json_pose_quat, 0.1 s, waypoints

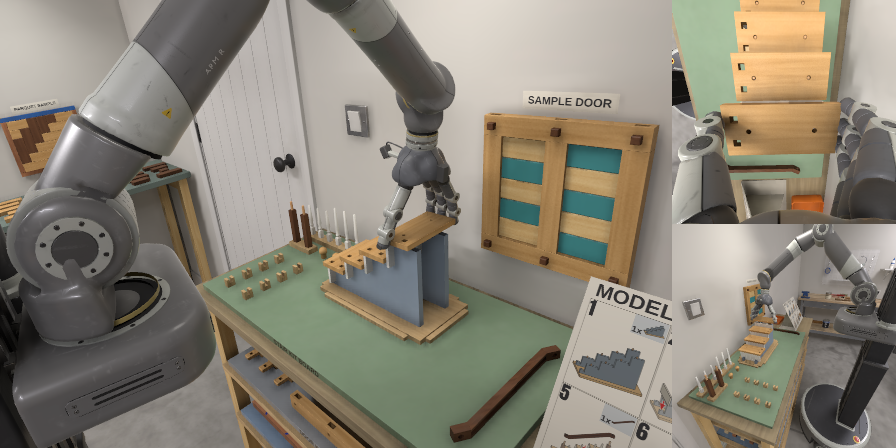R 642 129 244, 0 14 -99, 99 12 2, 152, tips 0 -93 176, 30 81 178, 0 83 178, -30 87 179. Base. Camera 93 -557 647, 43 81 -41, 86 -50 -11
{"arm": {"position": [0.642, 0.129, 0.244], "rotation": [0.049, -0.659, -0.748, -0.054], "gripper": 0.152, "thumb": [0.000, -0.093, 0.176], "index": [0.030, 0.081, 0.178], "middle": [0.000, 0.083, 0.178], "ring": [-0.030, 0.087, 0.179]}, "base": [0.000, 0.000, 0.000]}

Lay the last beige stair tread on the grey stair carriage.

{"arm": {"position": [0.643, 0.129, 0.235], "rotation": [0.050, -0.659, -0.749, -0.054], "gripper": 0.138, "thumb": [0.000, -0.078, 0.181], "index": [0.030, 0.071, 0.181], "middle": [0.000, 0.075, 0.181], "ring": [-0.030, 0.082, 0.181]}, "base": [0.001, 0.000, 0.000]}
